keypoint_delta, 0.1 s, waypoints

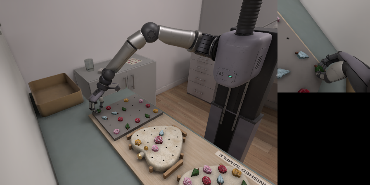R -243 513 707, 0 100 0, -78 0 -63, 12, tips 12 28 104, 20 53 105, 5 52 105, -8 34 52. Base. Camera 569, -2 51 86, 100 5 0

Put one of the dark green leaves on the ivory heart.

R502486498489501495510501507t502508497i499493498m500497499r500500499 B500500500
